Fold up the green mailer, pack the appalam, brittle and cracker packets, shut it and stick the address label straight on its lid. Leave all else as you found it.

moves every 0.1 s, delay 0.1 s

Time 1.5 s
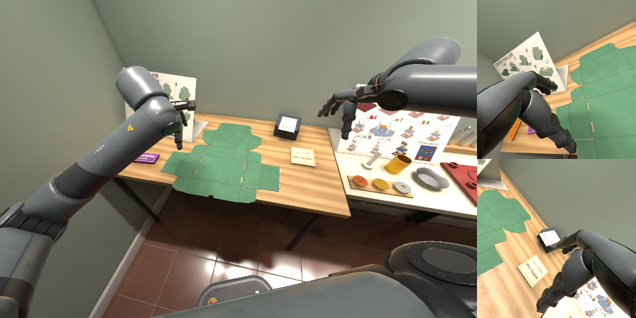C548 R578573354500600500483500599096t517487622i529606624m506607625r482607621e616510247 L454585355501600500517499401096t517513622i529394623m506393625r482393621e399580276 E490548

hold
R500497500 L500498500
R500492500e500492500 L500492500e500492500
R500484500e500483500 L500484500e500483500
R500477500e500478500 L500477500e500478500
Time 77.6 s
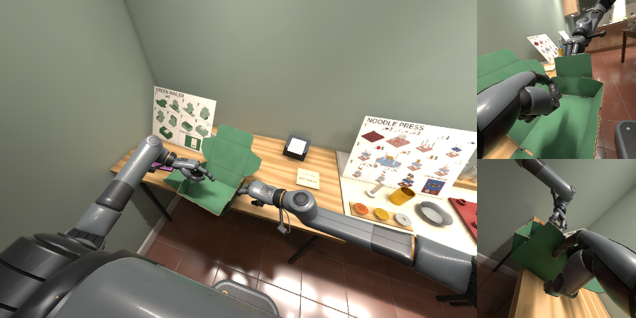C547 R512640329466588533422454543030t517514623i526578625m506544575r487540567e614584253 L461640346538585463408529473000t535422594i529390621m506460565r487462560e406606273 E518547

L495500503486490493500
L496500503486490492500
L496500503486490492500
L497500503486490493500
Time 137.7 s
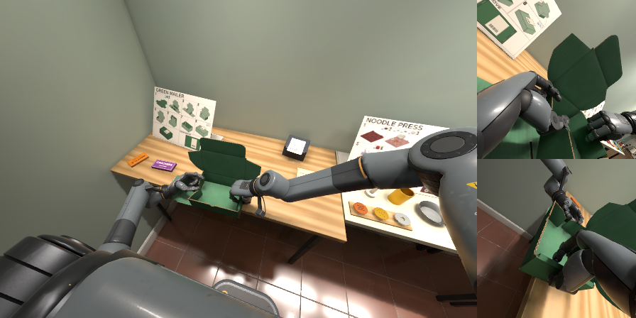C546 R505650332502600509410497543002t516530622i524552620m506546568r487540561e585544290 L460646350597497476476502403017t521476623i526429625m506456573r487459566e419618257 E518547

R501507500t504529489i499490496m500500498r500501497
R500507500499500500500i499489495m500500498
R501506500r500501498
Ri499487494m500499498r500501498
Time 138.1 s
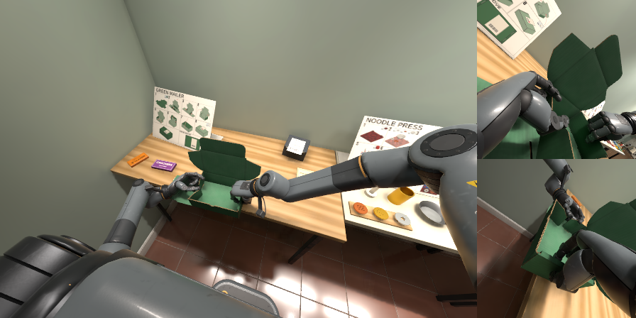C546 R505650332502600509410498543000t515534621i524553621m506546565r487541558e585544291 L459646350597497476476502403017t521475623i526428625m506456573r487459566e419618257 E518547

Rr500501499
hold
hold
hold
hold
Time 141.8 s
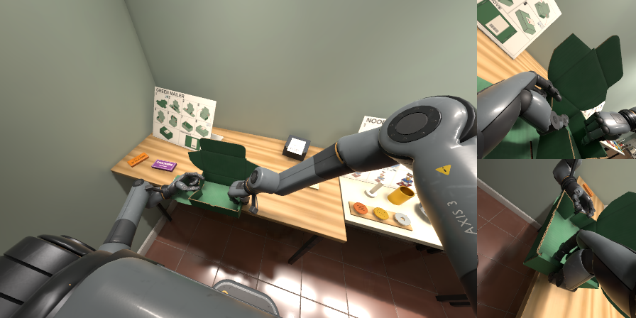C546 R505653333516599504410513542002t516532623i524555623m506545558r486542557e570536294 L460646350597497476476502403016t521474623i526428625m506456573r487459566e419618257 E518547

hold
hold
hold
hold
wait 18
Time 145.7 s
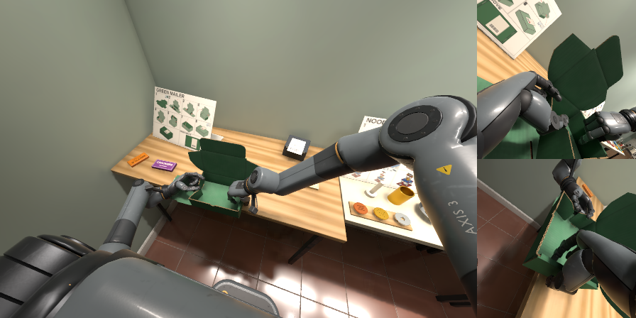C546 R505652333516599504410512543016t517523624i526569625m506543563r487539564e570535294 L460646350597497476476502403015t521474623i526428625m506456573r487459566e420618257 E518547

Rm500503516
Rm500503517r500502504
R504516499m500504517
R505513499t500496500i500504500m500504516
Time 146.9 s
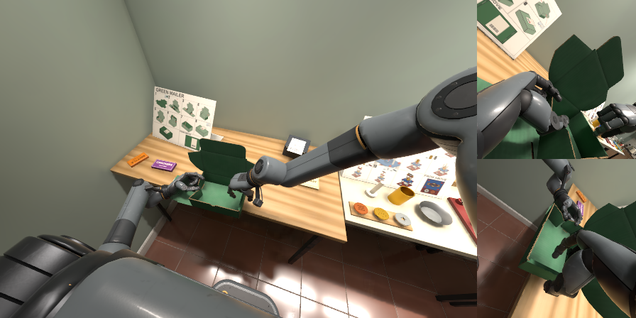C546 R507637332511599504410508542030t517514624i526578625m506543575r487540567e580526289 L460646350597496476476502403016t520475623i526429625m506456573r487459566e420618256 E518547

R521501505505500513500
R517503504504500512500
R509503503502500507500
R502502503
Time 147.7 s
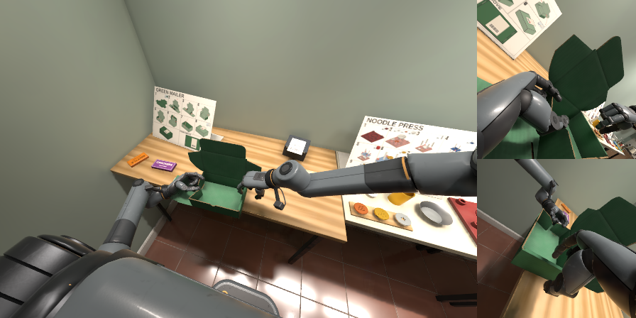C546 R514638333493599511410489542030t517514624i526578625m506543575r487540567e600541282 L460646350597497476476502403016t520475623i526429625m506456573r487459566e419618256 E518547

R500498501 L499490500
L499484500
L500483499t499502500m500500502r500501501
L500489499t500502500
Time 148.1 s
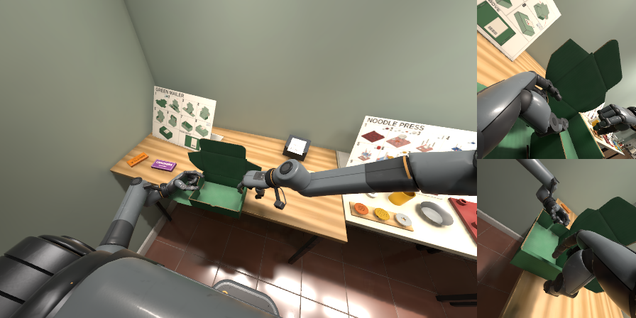C547 R514637333493599511410490542030t517514624i526578625m506543575r487540567e600540281 L459642349597497476476501403022t517480624i526426625m506456573r487459566e418617253 E518547

Lm500500501r500500501
hold
hold
hold
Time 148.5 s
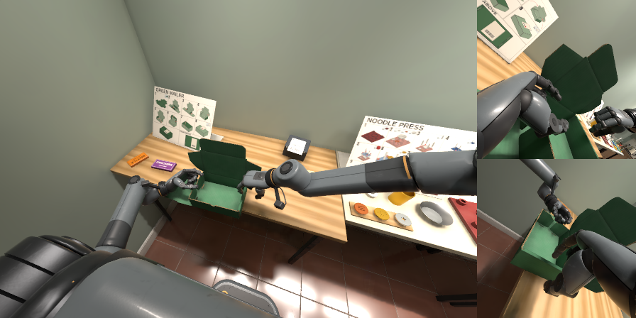C547 R514637333493599511410490542030t517514624i526578625m506543575r487540567e600540281 L459640349597497476476501403024t517482624i526426625m506456575r487460567e417617253 E518547

R500500499
R501500498 L500500499
L500500499
hold
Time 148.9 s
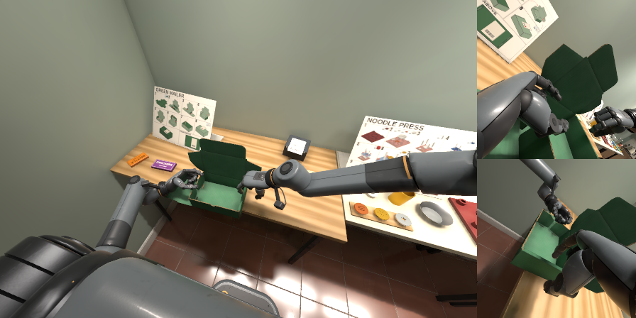C547 R514637333493599511410490542030t517514624i526578625m506543575r487540567e600540281 L459640349597497476476501403024t517482624i526426625m506456575r487460567e418617253 E518547

hold
Rt505502501i500504500m500500501
Rt530517499i502519499m500500514r500500506
Rt550539486i504540491m500529544r500509532
Rt546559468i505549480m500581542r497550551
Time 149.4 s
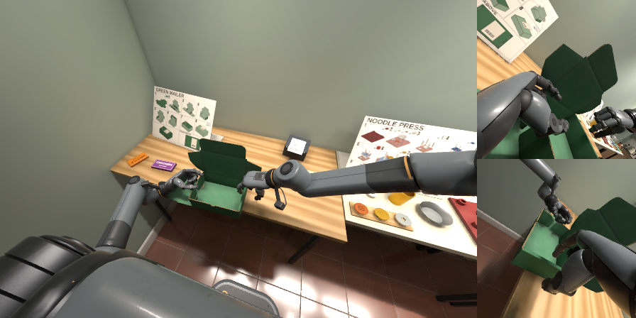C547 R515637333493599511410490542027t538523624i528591625m506543586r487539572e600540281 L459640349597497476476501403024t517482624i526426625m506456575r487460567e418617252 E518547

Rt517565457i504539478m500600511r492592529
Rt491550465i502520485m500572484r492588497
Ri501508493
Rt489509496i500501499m500505495r499514491
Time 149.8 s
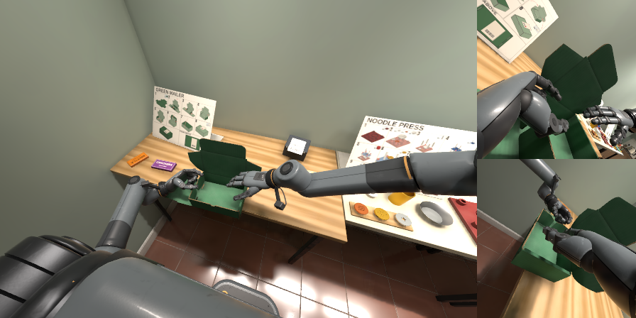C547 R515637333493599511410490542031t571591581i533637603m506641613r480625613e600540281 L459640349597497476476501403024t517482624i526426625m506456575r487460567e418617252 E518547

Rt495498505i499493506m500481511r501494505
Rt493489513i499487511m500426514r505447518
Rt485483515i497477516m500400477r508407492
Rt479481515i498481512m500425443r507416451
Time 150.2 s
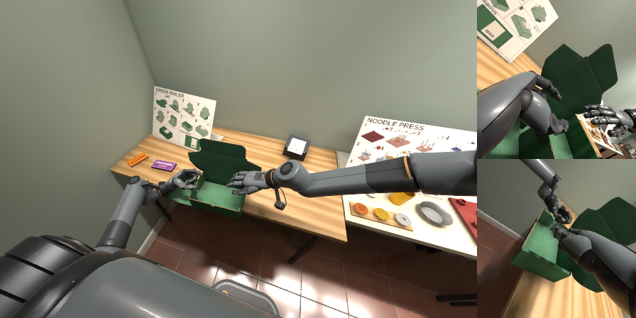C547 R515637333493599511410490542001t556593586i532629610m506592625r482602620e600540281 L459640349597497476476501403024t517482624i526426625m506456575r487460567e418617252 E518547

Rt484488506r503457445
Rt491495501i499494503
Rt496497500m500500493
Rt498498501r500501494
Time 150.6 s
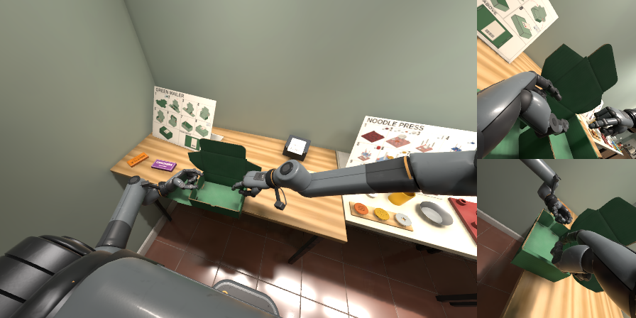C547 R515637333493599511410490542000t538579594i530612620m506540567r487537566e600540281 L459640349597497476476501403024t517482624i526426625m506456575r487460567e418617253 E518547

Rt499499500i500499500 L496499498503501502500t500504500i501496500
L488497494509504507500
L481495492513505511500
L479494492514505511500
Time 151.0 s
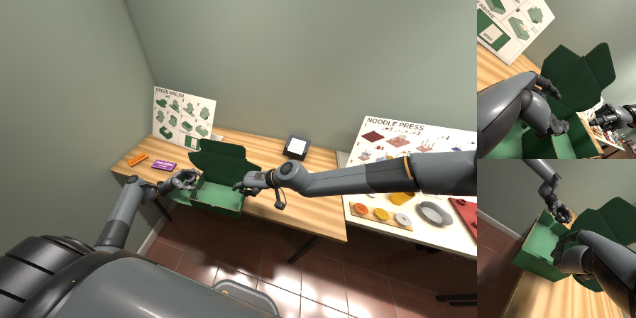C547 R514637333493599511410490542000t536577595i530610621m506540564r487538560e600540281 L457639347596503474473505404028t517484624i526423625m506456575r487460567e416616253 E518547

L480495491514506511500
L481495492514506512500
L482496493514505512500
L483497493514506511500
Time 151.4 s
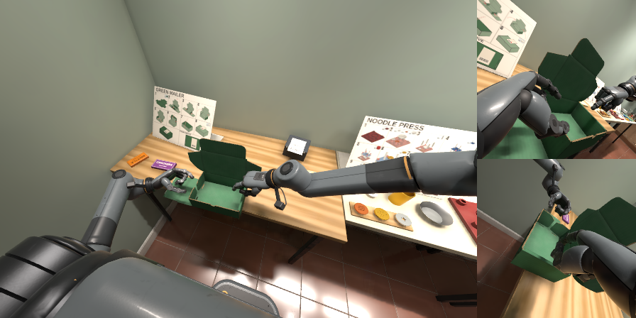C547 R515637333493599511410490542000t536577594i530610621m506540564r487538560e600540281 L447638343591528469463522410030t517485624i526422625m506456575r487460567e410613252 E518547

R491501497499500496500 L483498493514506511500
R477503493496500490500 L484499495514506511500
R469511496494500488500 L484500496514505511500
R470524505492499491500 L483502497514505511500
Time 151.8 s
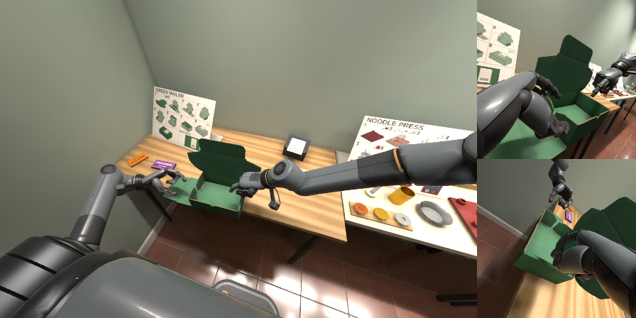C547 R508638331502600507409499542000t536577594i530610621m506540564r487538560e583531288 L439638341582550471451533419030t517485624i526422625m506456575r487460567e406610252 E518547

R474533512491498495500 L485503496514506512500
R478536515491498497500 L488502497514506512500
R483533512491499499500 L489501497514505511500
R489525506492501500500 L488502497514505511500
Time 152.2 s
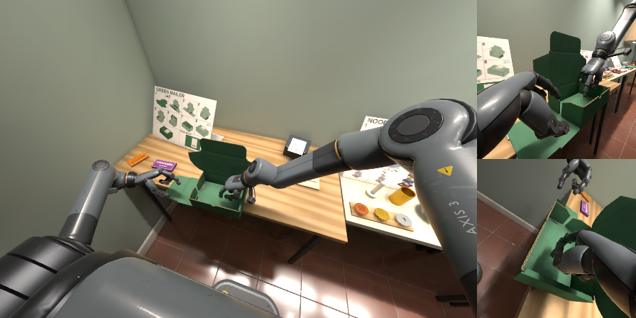C547 R498652336510599493409512539000t536577594i530610621m506540564r487538560e565542295 L433640339569569478439539431030t517485624i526422625m506456575r487460567e404608250 E518547

R495519502493502501500 L486503496514506512500
R499515501494503502500 L486503496514506512500
R502514500496502501500 L488503497514505511500
L488505499513505511500
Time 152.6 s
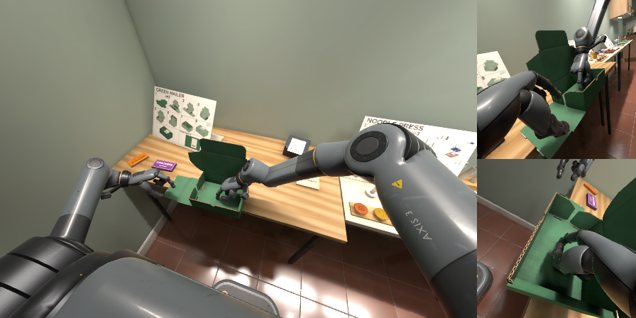C546 R496658338507598484409513540000t536577594i530610620m506540564r487538560e564548296 L427641339556582487428541444030t517485624i526422625m506456575r487460567e403607250 E518547

R500511500498501497500 L487507499513505511500
L487507499514505511500
Ri500499501 L487507497514505511500
L488506497513506512500
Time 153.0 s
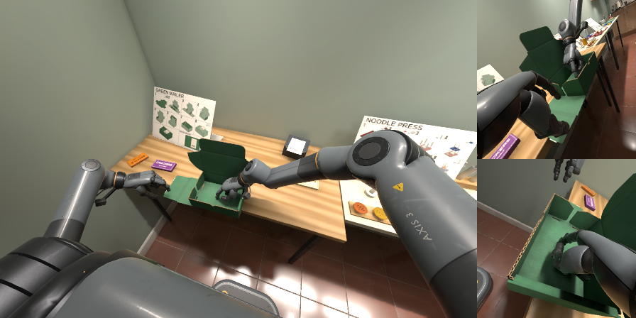C546 R495658338503598483409510541000t536577594i530610620m506540564r487538560e565551296 L421644338541591503418538458030t517485624i526422625m506456575r487460567e402606245 E518547

L490507497513506512500
L491508497514505511500
L491509496514505511500
L491509496513505511500
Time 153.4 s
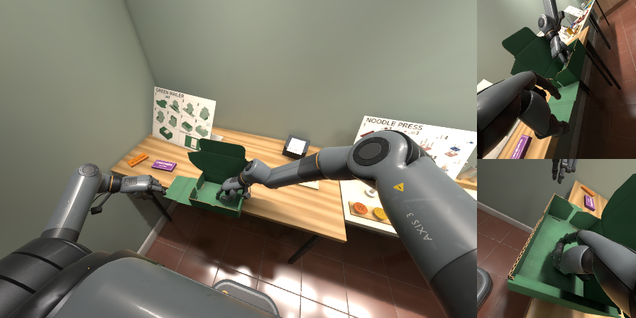C546 R495658338503598483409510541000t536577594i529610621m506540564r487538560e565551296 L416647336524595522408529474030t517485624i526422625m506456575r487460567e403606237 E518547

L491509496513505511500
L491510496514506512500
L491510496514505511500
L491510496513505511500
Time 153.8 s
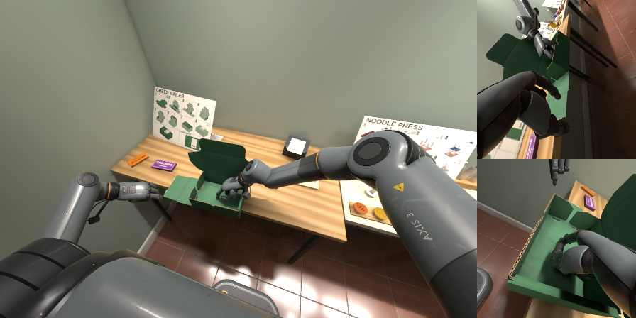C546 R495658338503598483409510541000t536577594i529610621m506540564r487538560e565551296 L412650334512592538403518485030t517485624i526422625m506456575r487460567e404606232 E518547

L493508497509504508500
Ri500501499 L497504500504502504500
hold
hold
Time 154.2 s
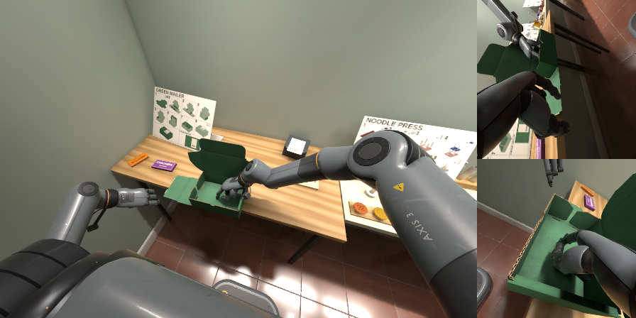C546 R495658338503598483409510541000t536577594i529610621m506540564r487538560e565551296 L410652333503586551401508492030t517485624i526422625m506456575r487460567e407606227 E518547

L499502502
Ri500499501
hold
L499503504
L498504504
hold
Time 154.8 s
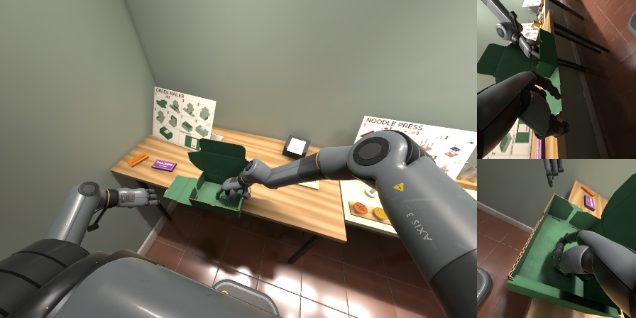C546 R495658338503598483409510541000t536577594i529610621m506540564r487538560e565551296 L410652333503586551401508492030t517485624i526422625m506456575r487460567e407606227 E518547

Ri500501500
hold
hold
L507510501508499500500
L513520500515499501500
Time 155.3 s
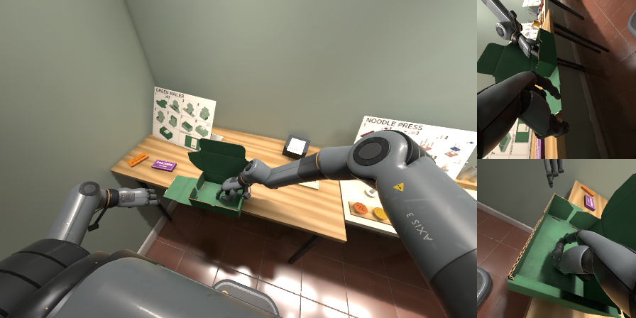C546 R495658338503598483409510541000t536577594i530610621m506540564r487538560e565551296 L409653333503585552401508492030t517485624i526422625m506456575r487460567e407606227 E518547

L512526501516499501500
L508527504514499501500
L505526509511499501500
L503521513507499501500
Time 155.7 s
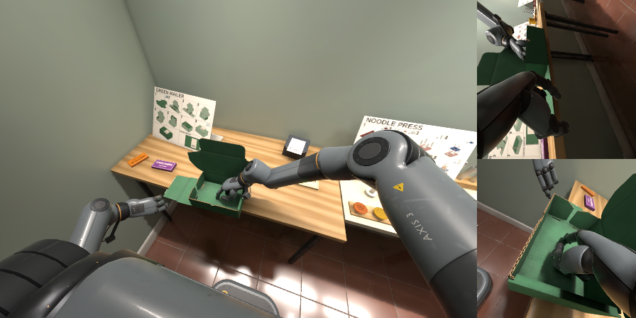C546 R495658338503598483409510541000t536577594i530610621m506540564r487538560e565551296 L415664335501570571401509492030t517485624i526422625m506456575r487460567e419611222 E518547

L503513517504499500500
L503505519502500498500
L503499517501500497500
L501495512501500496500
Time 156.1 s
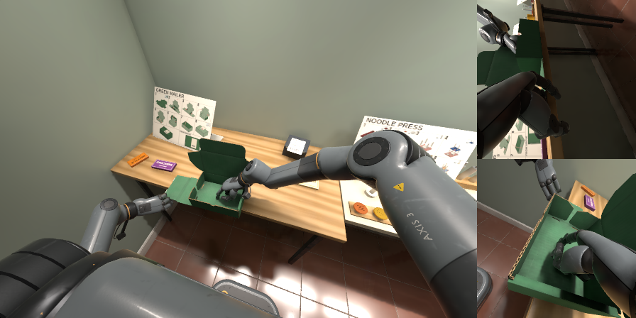C546 R495658338503598483409510541000t536577594i530610621m506540564r487538560e565551296 L416666342502567574401511492030t517485624i526422625m506456575r487460567e420614227 E518547

L499485508500501492500
L497475505499503487500
Ri500498500 L500471503498504483500i500499500
R501509498 L505472502497504482500
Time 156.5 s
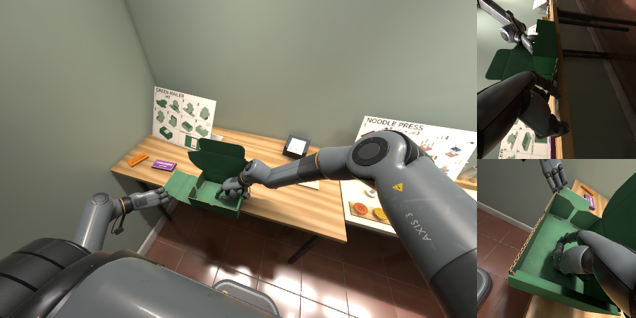C546 R495659338503598483409510541000t536577594i530614619m506540564r487538560e565551295 L417658343513566574403525495029t517485624i526423625m506456575r487460567e418614229 E518547

Ri500495502 L511474501494505484500
Ri499493503 L515475502492507486500
L519477502490508489500
Ri499491504 L521479503489509491500i500498500
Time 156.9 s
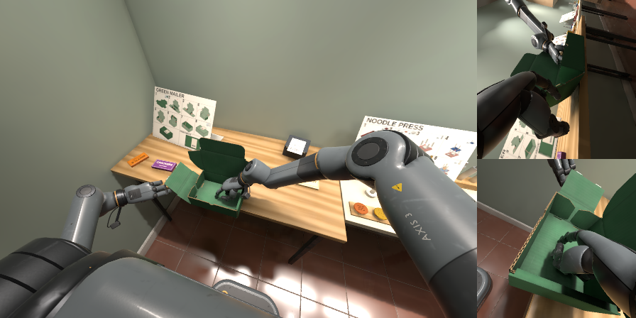C546 R495659338503598483410510542000t536577594i530615618m506540564r487538560e565551296 L422647343534567566411545500030t517486624i526423625m506456575r487460567e414613233 E518547

L523482503487510494500
Ri499492503 L523486503485511496500i500497500e482492519
Ri499491503 L522490507484511499500
Ri499490504 L521493511484510500500
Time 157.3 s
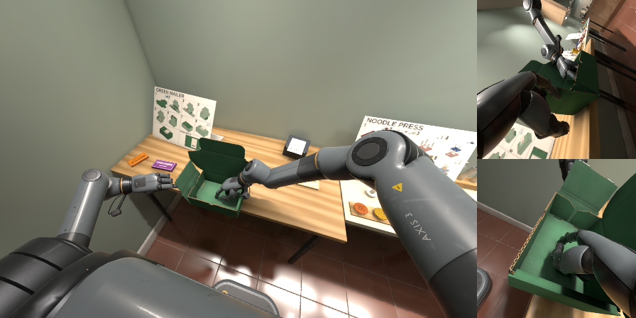C546 R495659338503598483410510542000t536577594i530614618m506540564r487538560e565551296 L434639343549577542415552503030t517486624i526422625m506456575r487460567e406609242 E518547

L519495513486509501500
L516496512488507501500
Ri499488504 L509498507493504501500
Ri499487504 L503500503i500499499
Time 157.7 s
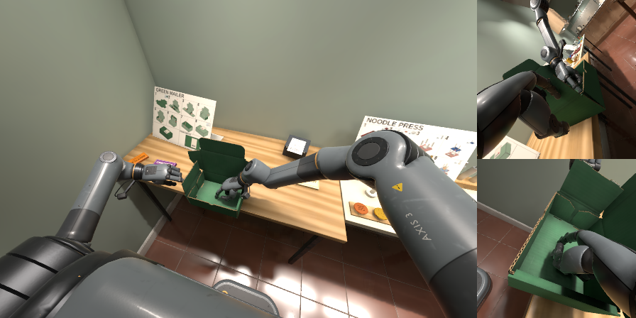C546 R495659338503598483410510541000t536577594i530614619m506540564r487538560e565551295 L441637346551583523415552504030t517486624i526421625m506456575r487460567e403608252 E518547

Ri499486504 L500501501499500500500i500500499
L500501501
hold
Li500500501
Ri499487505
L501500501
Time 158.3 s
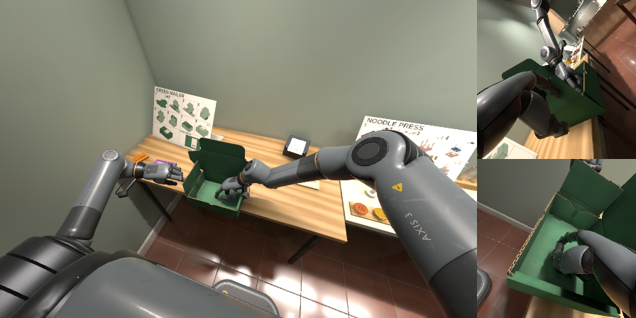C546 R495659338503598483410510542000t536577594i530613619m506540564r487538560e565551295 L441637346551583522414552504030t517486624i526422625m506456575r487460567e403607254 E518547

Ri499486505
Ri498484505
hold
Ri498483505 Li500498500
hold
Ri498482505 L505500502499501501500
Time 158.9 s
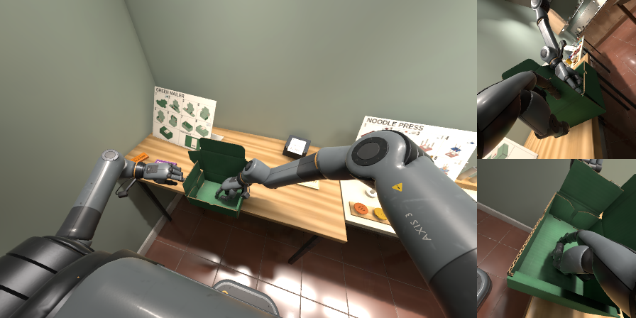C546 R495659338503598483410510542000t536577594i530612620m506540564r487538560e565551295 L441637346551583522414552504030t517486624i526422625m506456575r487460567e403607253 E518547

L513499503496504502500
Ri498482505 L518499505493507503500
L519499505493507504500
Ri498481505 L519502503495505503500
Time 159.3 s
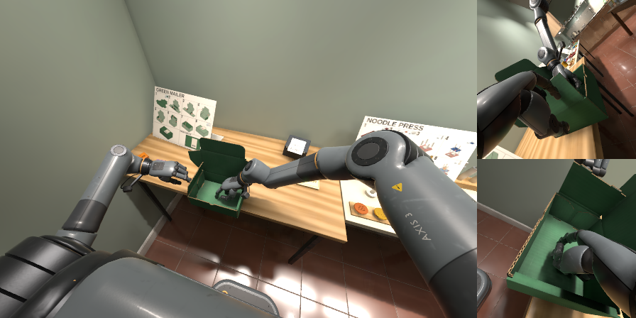C546 R495659338503598483410510542000t536577594i530612620m506540564r487538560e565551295 L448636347549587511413548507029t517486624i526424625m506456575r487460567e402606260 E518547

L519507499497503502500
L517511497499501502500i500494501
Ri498481505 L514515497500500502500
L509513498i501494501
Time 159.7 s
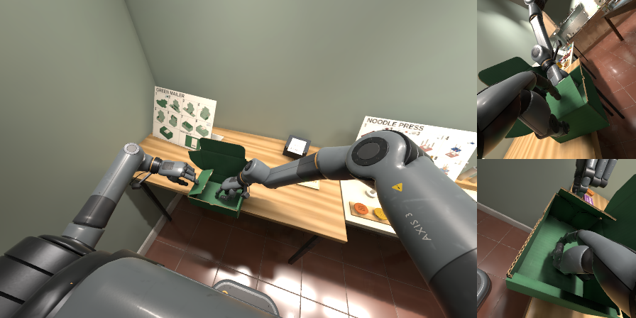C546 R495658338503599483410510542000t536577594i530611620m506540564r487538560e565551295 L454639346547588508412546508030t517486624i526423625m506456575r487460567e403607261 E518547

L504508500
Ri498480505 Li500498500
hold
L501501501i500500499
